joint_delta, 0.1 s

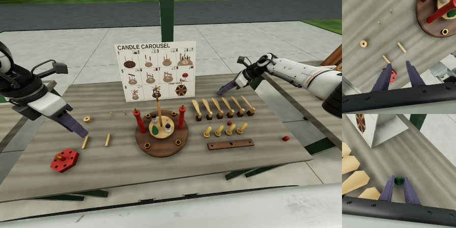R joints 81 44 -97 43 -59 57 -58, 667 -372 29, 35 36 -86, 72 -69 0, 27. L joints 119 67 -114 120 -79 87 21, 381 300 148, 0 0 -100, -49 -87 0, 46. Torso joints 295. Base. Head -6 52. Camera 146 -8 497, 62 -6 -78, -10 -100 0

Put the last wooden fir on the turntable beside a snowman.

R522498504519495533484473 L500500500500500500500500 B500500500
